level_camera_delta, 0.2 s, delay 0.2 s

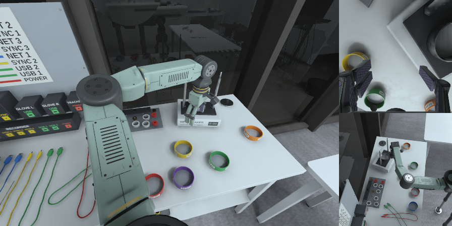R 125 477 511, 0 100 1, 64 -1 77, 97. Base. Head -12 42. Camera 1354, 0 67 74, 100 0 0

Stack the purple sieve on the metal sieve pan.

R474513407499500500500 B500500500
